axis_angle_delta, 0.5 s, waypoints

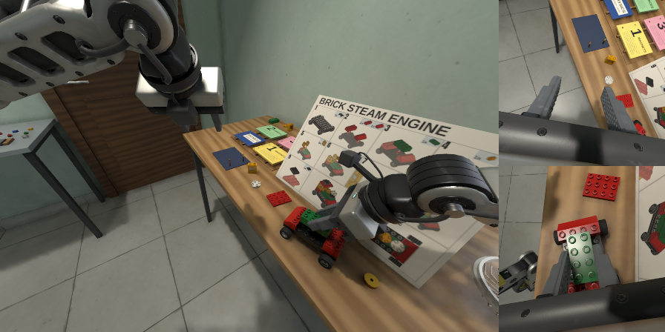R 383 -115 822, 33 46 -82, 81 -59 0, 31. L 443 144 1007, 64 9 -77, 14 -99 0, 56. Base. Camera 128 10 1132, 82 9 -57, 11 -99 0

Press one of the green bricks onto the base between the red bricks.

right position: 0.0 0.0 -0.7; gripper: 2.0
left position: 0.0 0.0 0.0
base: 0.0 0.0 0.0
